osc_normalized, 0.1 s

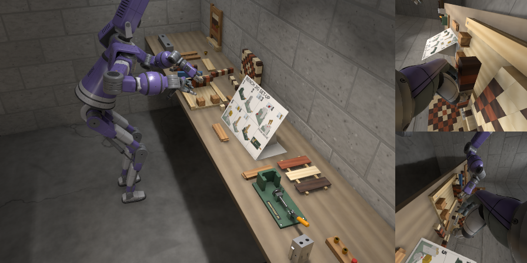R 389 -372 1025, 79 0 -62, 0 100 0, 44, tips 15 17 125, 24 76 125, 6 76 125, -10 40 66. L 550 -53 913, 76 5 -65, -6 100 0, 21, tips 14 -27 124, 23 -63 125, 6 -64 126, -10 -43 56. Base. Camera -136 -1948 1966, 27 76 -59, 94 -33 0

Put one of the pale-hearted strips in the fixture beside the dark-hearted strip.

[0.000, 0.000, 0.000, 0.000, 0.000, 0.000, 0.08, 0.000, 0.000, 0.000, 0.000, 0.000, 0.000, 0.000, 0.000, 0.000, 0.000, 0.000, 0.000, -0.014, -0.034, -0.042, -0.007, -0.004, -0.027, 0.86, 0.000, 0.000, 0.000, 0.000, 0.000, 0.000, 0.000, 0.000, 0.000, 0.000, 0.000, 0.000, 0.000, 0.000, 0.000]
